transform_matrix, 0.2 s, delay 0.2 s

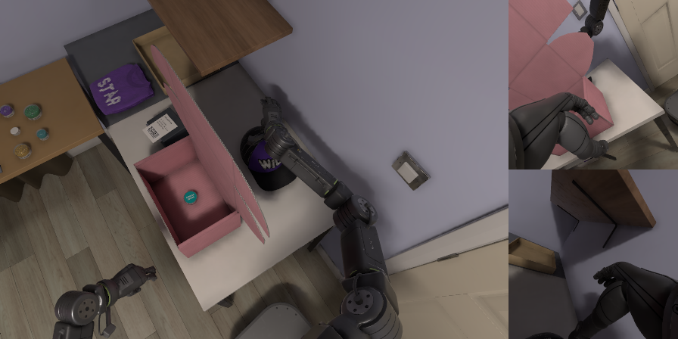R 677 -483 223, 50 -16 -85, 62 -62 48, 81, tips 12 -10 103, 17 89 104, 3 89 105, -10 90 102, -24 88 86. L 495 126 214, 0 -8 -100, -2 100 -8, 35, tips 13 -16 104, 20 -63 105, 6 -63 105, -8 -34 56, -18 -33 50. Base. Camera 232 -41 1169, 30 -27 -91, -67 -74 0
right matrix: 0.610 0.617 0.497 0.677 0.764 -0.624 -0.163 -0.483 0.210 0.479 -0.852 0.223; gripper: 0.081; thumb: 0.012 -0.010 0.103; index: 0.017 0.089 0.104; middle: 0.003 0.089 0.105; ring: -0.010 0.090 0.102; little: -0.024 0.088 0.086
left matrix: -1.000 -0.017 0.000 0.495 -0.017 0.997 -0.075 0.126 0.002 -0.075 -0.997 0.214; gripper: 0.035; thumb: 0.013 -0.016 0.104; index: 0.020 -0.063 0.105; middle: 0.006 -0.063 0.105; ring: -0.008 -0.034 0.056; little: -0.018 -0.033 0.050
base: 0.000 0.000 0.000

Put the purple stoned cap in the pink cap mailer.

right matrix: 0.758 0.442 0.480 0.682 0.576 -0.798 -0.176 -0.484 0.305 0.410 -0.860 0.202; thumb: 0.013 -0.010 0.103; middle: 0.004 0.090 0.105; ring: -0.011 0.090 0.102; little: -0.024 0.087 0.086
left matrix: -1.000 -0.018 0.000 0.494 -0.017 0.997 -0.076 0.126 0.002 -0.076 -0.997 0.214; ring: -0.009 -0.034 0.056
